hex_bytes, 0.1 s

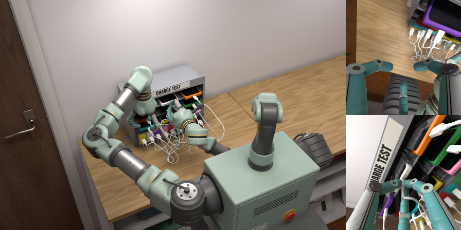R -40 1048 1260, -41 10 91, 0 99 -11, 1, tips 0 -11 144, 6 6 145, -3 6 145. L -139 1031 1120, 0 100 1, 28 -1 96, 48, tips 0 32 133, 27 -16 133, -28 -16 133. Base. Camera 1253, -2 66 75, 100 3 0

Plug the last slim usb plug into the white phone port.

7FE8107E881B7FC808A93800800800800800800800800800807807805800800800AA3800800800800800800800800800800800800
